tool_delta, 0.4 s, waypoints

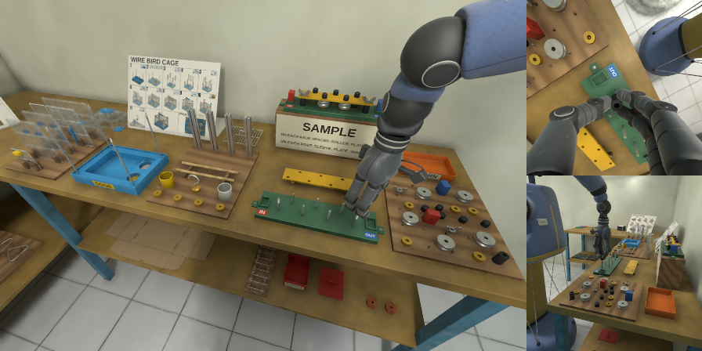R 247 449 392, -1 100 0, -77 -1 -64, 6, tips 0 -15 177, 15 13 178, -15 15 179. Camera 543, 0 67 74, 100 0 0

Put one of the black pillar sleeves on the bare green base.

R500501509501501500494t500506497i500495498m500494498
